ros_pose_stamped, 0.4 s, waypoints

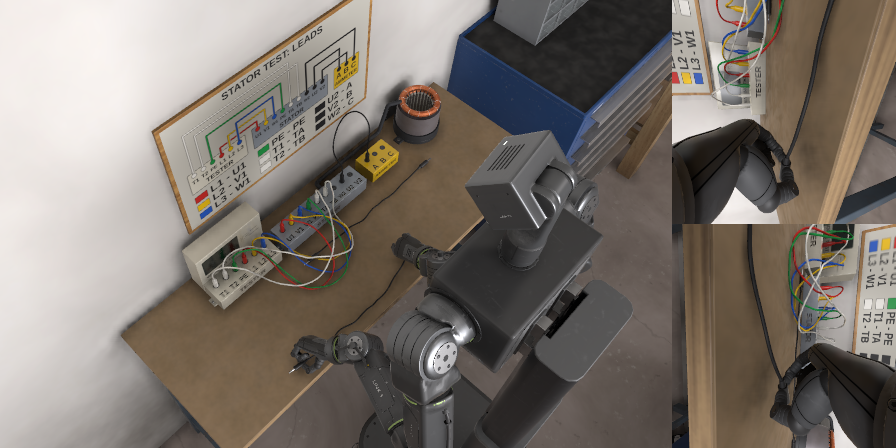R 355 -152 871, 29 -62 -73, 91 42 0, 2, tips 15 29 90, 15 50 91, 5 37 54, -8 34 48, -18 34 44. L 329 275 871, 10 68 -73, -99 14 0, 2, tips 14 -28 90, 15 -48 91, 6 -37 59, -8 -34 53, -18 -33 48. Base. Camera -108 609 2383, 37 -38 -85, -72 -70 1
right_pose: {position: {x: 0.3549, y: -0.1520, z: 0.8709}, orientation: {x: 0.500, y: 0.783, z: -0.198, w: 0.312}}
right_gripper: {position: 0.0016}
right_thumb: {thumb_x: 0.0146, thumb_y: 0.0292, thumb_z: 0.0898}
right_index: {index_x: 0.0153, index_y: 0.0498, index_z: 0.0910}
right_middle: {middle_x: 0.0053, middle_y: 0.0371, middle_z: 0.0536}
right_ring: {ring_x: -0.0081, ring_y: 0.0341, ring_z: 0.0485}
right_little: {little_x: -0.0178, little_y: 0.0336, little_z: 0.0438}
left_pose: {position: {x: 0.3291, y: 0.2754, z: 0.8711}, orientation: {x: -0.609, y: 0.702, z: 0.242, w: 0.280}}
left_gripper: {position: 0.0021}
left_thumb: {thumb_x: 0.0144, thumb_y: -0.0276, thumb_z: 0.0901}
left_index: {index_x: 0.0155, index_y: -0.0480, index_z: 0.0909}
left_middle: {middle_x: 0.0057, middle_y: -0.0367, middle_z: 0.0595}
left_ring: {ring_x: -0.0082, ring_y: -0.0336, ring_z: 0.0532}
left_little: {little_x: -0.0178, little_y: -0.0329, little_z: 0.0481}
base: {forward: 0.0000, left: 0.0000, turn_left: 0.000}

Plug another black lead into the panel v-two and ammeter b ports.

right_pose: {position: {x: 0.3547, y: -0.1499, z: 0.8770}, orientation: {x: 0.500, y: 0.783, z: -0.198, w: 0.313}}
right_gripper: {position: 0.0000}
right_thumb: {thumb_x: 0.0154, thumb_y: 0.0372, thumb_z: 0.0859}
right_index: {index_x: 0.0166, index_y: 0.0426, index_z: 0.0871}
right_middle: {middle_x: 0.0053, middle_y: 0.0378, middle_z: 0.0526}
right_ring: {ring_x: -0.0081, ring_y: 0.0349, ring_z: 0.0477}
right_little: {little_x: -0.0176, little_y: 0.0339, little_z: 0.0434}
left_pose: {position: {x: 0.3294, y: 0.2730, z: 0.8775}, orientation: {x: -0.608, y: 0.702, z: 0.243, w: 0.281}}
left_gripper: {position: 0.0000}
left_thumb: {thumb_x: 0.0174, thumb_y: -0.0466, thumb_z: 0.0791}
left_index: {index_x: 0.0194, index_y: -0.0321, index_z: 0.0809}
left_middle: {middle_x: 0.0057, middle_y: -0.0367, middle_z: 0.0547}
left_ring: {ring_x: -0.0082, ring_y: -0.0336, ring_z: 0.0504}
left_little: {little_x: -0.0173, little_y: -0.0330, little_z: 0.0449}
base: {forward: 0.0000, left: -0.0001, turn_left: 0.000}
